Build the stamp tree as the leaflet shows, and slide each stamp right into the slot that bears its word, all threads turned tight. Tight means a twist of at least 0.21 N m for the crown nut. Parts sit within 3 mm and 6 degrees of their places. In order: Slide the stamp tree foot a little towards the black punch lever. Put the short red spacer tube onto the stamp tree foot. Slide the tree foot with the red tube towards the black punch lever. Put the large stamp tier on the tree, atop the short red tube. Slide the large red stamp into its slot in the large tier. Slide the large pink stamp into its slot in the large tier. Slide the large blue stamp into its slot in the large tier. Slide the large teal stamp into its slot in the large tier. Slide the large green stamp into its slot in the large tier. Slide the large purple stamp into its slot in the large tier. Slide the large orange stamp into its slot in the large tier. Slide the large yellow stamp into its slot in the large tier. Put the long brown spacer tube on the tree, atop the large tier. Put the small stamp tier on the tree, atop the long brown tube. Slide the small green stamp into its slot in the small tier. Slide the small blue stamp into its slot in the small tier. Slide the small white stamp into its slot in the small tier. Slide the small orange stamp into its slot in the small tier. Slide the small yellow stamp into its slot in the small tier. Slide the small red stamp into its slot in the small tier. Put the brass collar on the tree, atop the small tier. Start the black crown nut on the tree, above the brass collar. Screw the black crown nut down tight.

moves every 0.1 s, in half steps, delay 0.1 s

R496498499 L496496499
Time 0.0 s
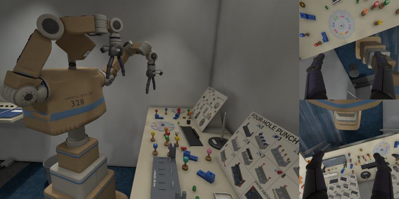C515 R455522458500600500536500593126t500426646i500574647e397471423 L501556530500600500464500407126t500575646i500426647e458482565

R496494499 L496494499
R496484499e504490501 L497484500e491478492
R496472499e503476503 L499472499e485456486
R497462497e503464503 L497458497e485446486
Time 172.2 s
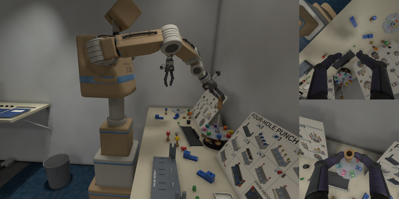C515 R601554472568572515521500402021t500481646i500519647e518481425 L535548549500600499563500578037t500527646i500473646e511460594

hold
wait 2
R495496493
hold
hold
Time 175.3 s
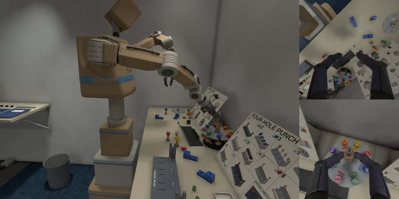C515 R602587471568572515521501402021t500481646i500519647e518506429 L535548549500600499563500578037t500527646i500473646e510460594

Rt500501500 L506512517498498496500t500504500i500497500
Ri500499500 L516530539494494492500
Rt500499500i500501500e499512501 L525550564491490489500i500497500
R496496499t500497500i500504500 L533562582489488485500
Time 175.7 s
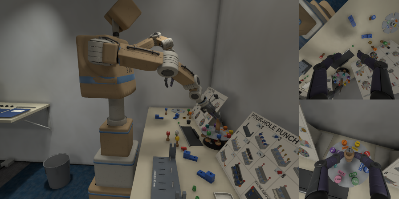C515 R602587471568572515521501402022t500481646i500519647e518507428 L538553554504600496560501580042t500530646i500471647e508465602

R484490494500502500500t500494500i500505500 L536570593489488482500
R467482489499504501500t500493500i500507500 L540574599489486479500e450584581
R440470477499518504500 L539574596489486479500e446588570
R418462468499534510500i500503500 L541572595489486479500e448578553
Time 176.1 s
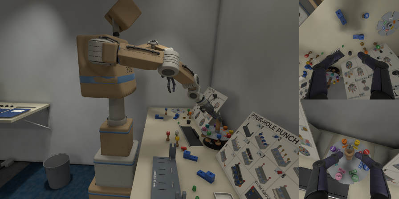C515 R599585470568572514520500402032t500475646i500524647e518504425 L546566571514598490554501584044t500530646i500470647e501477615

R409452460501556517500 L541574597491486478500
R413450453501576523500 L541576600492486476500
R420454451504588525500e496472572 L540576599492486476500
R427458449507592525500e492458580 L541574600492486476500
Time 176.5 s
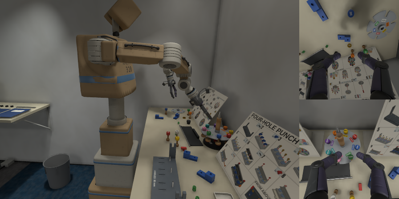C515 R580576461558580487476502403038t500473646i500527647e519495427 L556585594530594484545501589044t500531646i500470647e489494625

R431458448508592524500e489452568 L542572599492486476500
R433458446512592522500e488446549 L542570593493486478500
R433460446516592518500e488440525 L537568583495488479500
R434458445519592515500e491442498 L531562572495490482500
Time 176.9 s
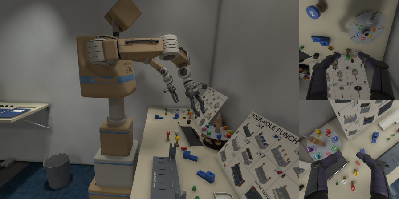C515 R567569451533589467428501431038t500473646i500527647e518487434 L565599612543588482537501593044t500531646i500470647e490500625

R433458443522590512500e494446465 L520546549497492486500
R431458442524592509500e493444439 L511528524498494490500
R428460442526592505500e487440417 L505512507
R430462444524590500500e478442403 L501502499
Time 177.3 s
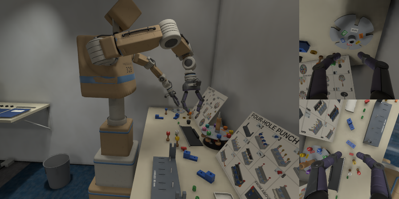C515 R553562441505595470401502489038t500473646i500527647e516474425 L570610624552584482532501595044t500531646i500470647e494511621

R428460442524592498500e464442391 L500498497500500497500
R428462445524588495500e454458382
R430464449521584492500e448478376
R434466453518578489500e444494386
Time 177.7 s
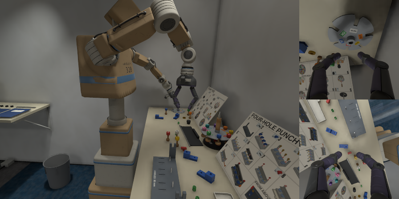C515 R539554430495599488414502551038t500473646i500527647e509462401 L570611624553583482531501595044t500531646i500470647e494512620

R447472460514564491500e450500413
R465482473508544494500
R482488487504524498500
hold
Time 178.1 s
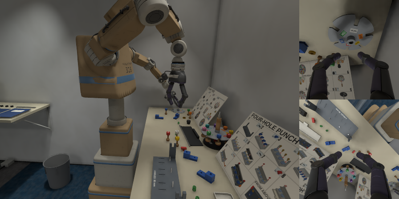C515 R528549422500600500445500584038t500473646i500527647e498461381 L570611624553583482531500595044t500531646i500470647e494513620

R496498499
hold
hold
R497498497
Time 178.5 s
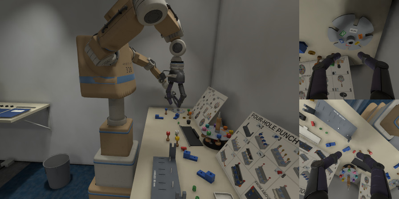C515 R528548422500600500448500586038t500473646i500527647e497461380 L570611624553583482531500595044t500531646i500470647e494513620

L497494497
L497494494
hold
hold
hold
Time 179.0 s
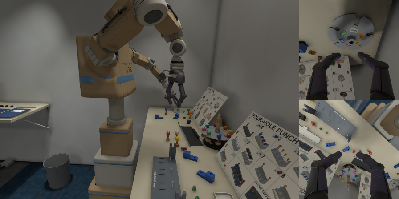C515 R528548422499600500448500586038t500473646i500527647e497461380 L570611624553583482531500595044t500531646i500470647e494512620

L499520504
L499542510
L498548509
L497540503
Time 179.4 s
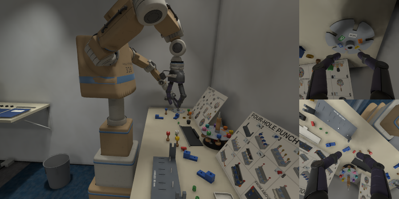C515 R528548422499600500448500586038t500473646i500527647e497461380 L570617625553583482531501595044t500531646i500470647e496517617

L497524500
L497508497
hold
hold
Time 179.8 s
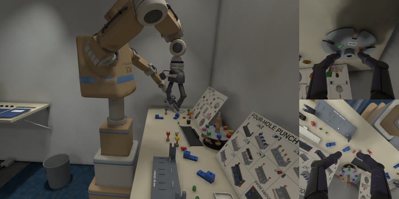C515 R528548422499600500448500586038t500473646i500527647e497461380 L570622626553583482531501595044t500531646i500470647e497525613

L499494499503500500500
hold
hold
Lt500495500i500505500
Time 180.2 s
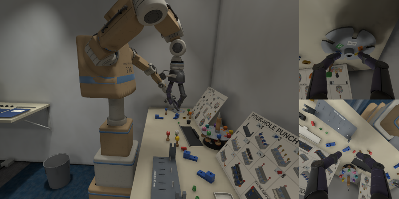C515 R528548422499600500448500586038t500473646i500527647e497461380 L570622626553583483531500595044t500531646i500470647e497524613

L497496497
Lt500495500i500505500
Lt500495500i500505500
Lt500495500i500505500
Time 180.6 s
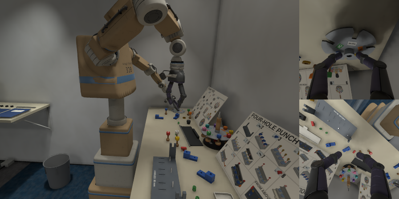C515 R528548422499600500448500586038t500473646i500527647e497461380 L570622626553583483531500595034t500525646i500475647e497525613

Lt500495500i500505500
Lt500495500i500505500
Lt500498500i500505500
Li500501500
Lt500493497i500510496
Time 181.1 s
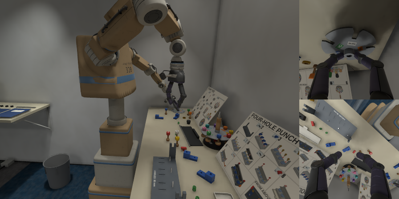C515 R528548422499600500448500586038t500473646i500527647e497461380 L570622626553583483531500595024t500520646i500480647e497525613

Lt500486495i500519492
Lt500482493i500525489
L497492497t500483493
L497480497t500483493i500525489
L497462500
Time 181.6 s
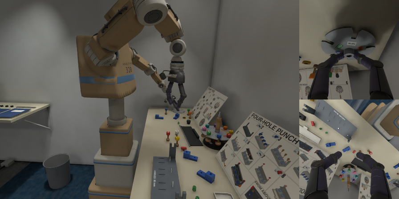C515 R528548422499600500448500586038t500473646i500527647e497461380 L570622626553583483531500595020t500518646i500482646e497524613

L497432500
L497404500
L497380497
L496370496497500500500
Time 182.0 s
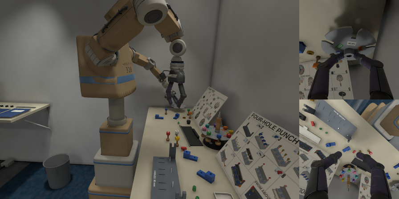C515 R528548422499600500448500586038t500473646i500527647e497461380 L570607626553583484531499595020t500518646i500482646e494512620

L496372496
L497384497
L499406499
L499434499
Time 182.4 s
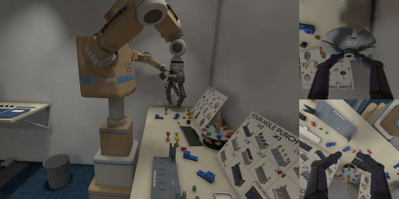C515 R528548422499600500448500586038t500473646i500527647e497461380 L570581626554583483531500595020t500518646i500482646e482497629

L499466499
L499486499
hold
hold
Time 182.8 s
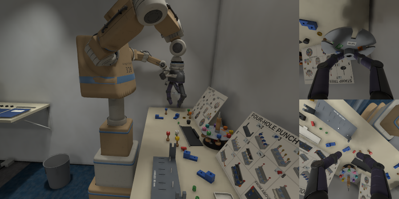C515 R528548422499600500448500586038t500473646i500527647e497461380 L570577626553583482531500595020t500518646i500482646e481495629

L497494497
B500499499
B499494490
B496484473
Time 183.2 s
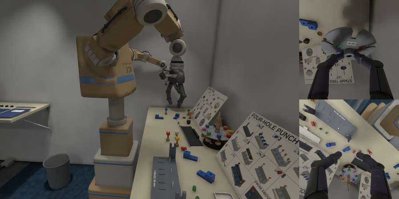C515 R527548421499600500449500586038t500473646i500527647e496461379 L571577624553583482532501595020t500518646i500482646e483495628

B494473456
R494500489501500499500 B492466444
B491465441
B492466443
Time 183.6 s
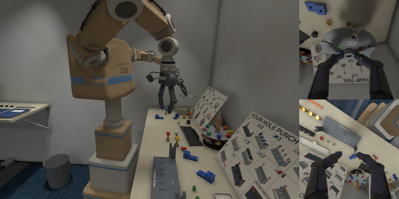C515 R511549395500600501463499593038t500473646i500527647e474462359 L585576590550583474546500589020t500518646i500482646e498495608

B494472454
R500496506 B496484473
hold
hold
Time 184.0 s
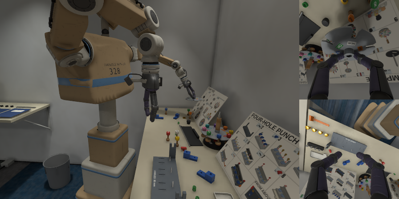C515 R500549382500600501471499596038t500473646i500527647e460461351 L591576570547583470553500585020t500518646i500482646e506495596

hold
hold
hold
hold
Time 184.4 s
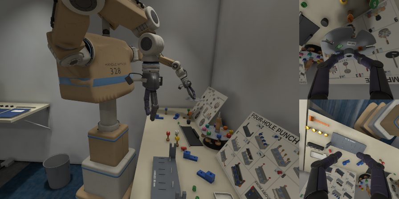C515 R500548384500600500471500596038t500473646i500527647e460461350 L591577571547583470553500584020t500518646i500482646e506495595

hold
hold
hold
hold
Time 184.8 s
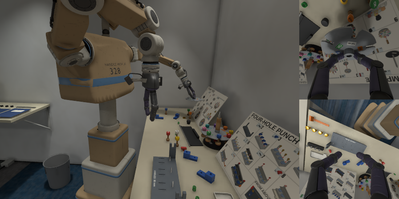C515 R500548384500600500471500596038t500473646i500527647e460461350 L591577571547583470553500585020t500518646i500482646e506495595

hold
hold
hold
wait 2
L499490475500496500500
